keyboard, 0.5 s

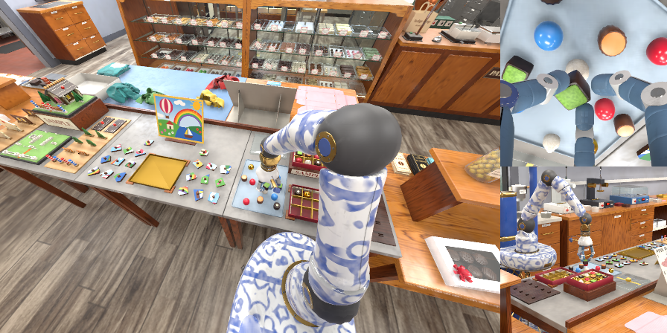R 67 643 379, -1 100 0, -98 -1 21, 25, tips 0 -23 146, 14 8 144, -19 12 146. Base. Camera 713, 0 80 61, 100 0 0

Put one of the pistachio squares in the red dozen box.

> d115 f1 s14 q18 x15
